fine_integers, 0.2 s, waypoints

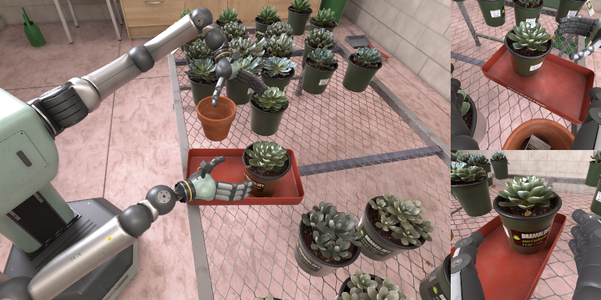R 587 396 153, 39 90 -21, 92 -39 5, 121, tips 0 -69 145, 23 68 147, 0 69 146, -23 69 147. L 465 626 240, 74 -43 -52, -51 -86 0, 126, tips 0 92 134, 23 -92 135, 0 -91 136, -23 -91 136. Camera 816 -36 801, -35 57 -74, 84 55 3
58749,39564,15297,-16757,-11566,-13947,12107,0,-6935,14512,2303,6772,14665,0,6942,14635,-2303,6918,14669,46544,62602,23958,24429,-6637,13819,12610,0,9221,13411,2303,-9245,13485,0,-9062,13568,-2303,-9143,13569

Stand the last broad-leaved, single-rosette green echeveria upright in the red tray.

59135,39234,14290,-17458,-12208,-13703,11316,0,-6857,14494,2303,5792,14661,0,6066,14678,-2303,5930,14664,43934,65318,25877,24923,-5627,14081,12610,0,9814,12915,2303,-9839,13138,0,-9758,13221,-2303,-9730,13221
